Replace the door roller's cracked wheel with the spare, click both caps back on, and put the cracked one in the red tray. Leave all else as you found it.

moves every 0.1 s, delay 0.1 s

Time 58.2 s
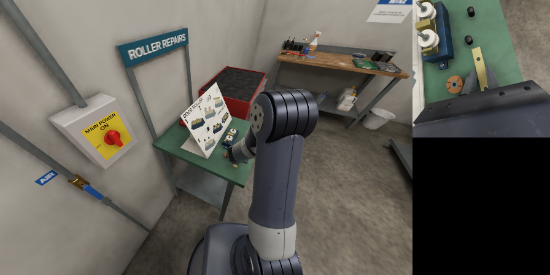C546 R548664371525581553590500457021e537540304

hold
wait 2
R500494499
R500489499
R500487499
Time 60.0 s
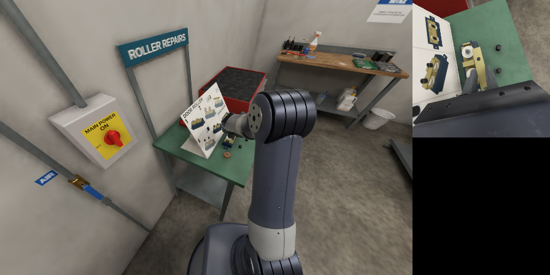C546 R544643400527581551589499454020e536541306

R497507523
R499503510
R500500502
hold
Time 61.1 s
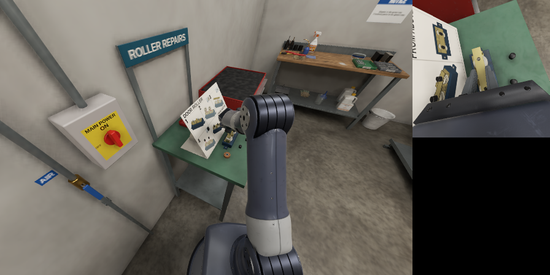C546 R543647411527581552589500453020e534548314

R500503498
R501503499
R501503499
hold
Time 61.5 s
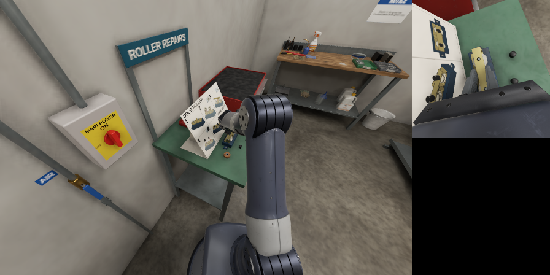C546 R543648410528581552589500454020e534548315

hold
R500499499
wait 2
R501502499
R501504499
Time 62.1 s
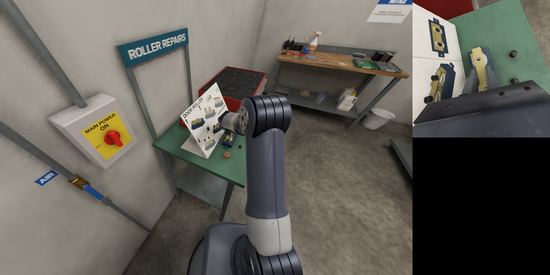C546 R543650410527581552589500454020e534549315

R501505499
R500503499
R500501499
hold
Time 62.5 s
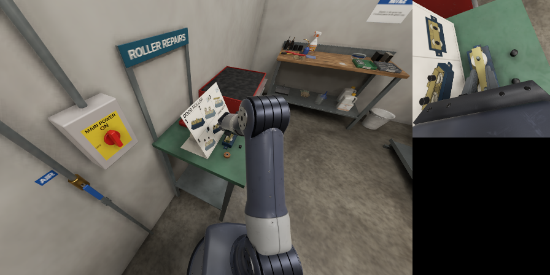C546 R543651411528581552589500454020e534549316

hold
R501500499500500500514
R501500499500500500509
hold
hold
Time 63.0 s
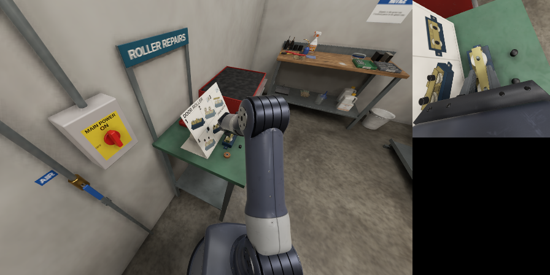C546 R543652410528581552589499454029e534550316

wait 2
R500493499
R500487499
R500485499
R502487499
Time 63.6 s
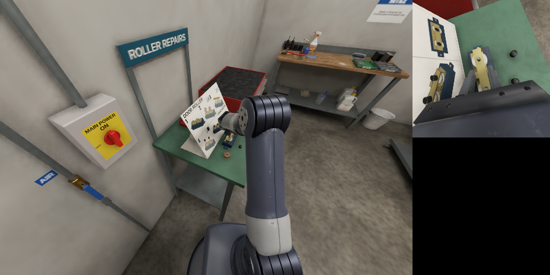C546 R543648410528581552589499454029e534548314

R511487498
R523486497500500501506
R537492496
R546500495
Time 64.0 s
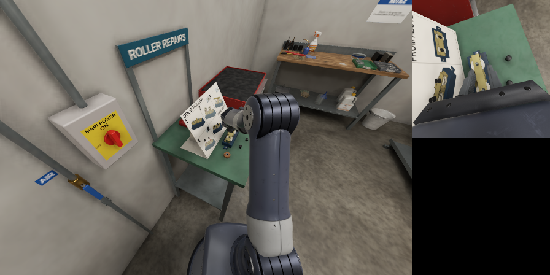C546 R549643410527581552589500454035e539545312

R546512495
R539522495
R526526497
R513521498
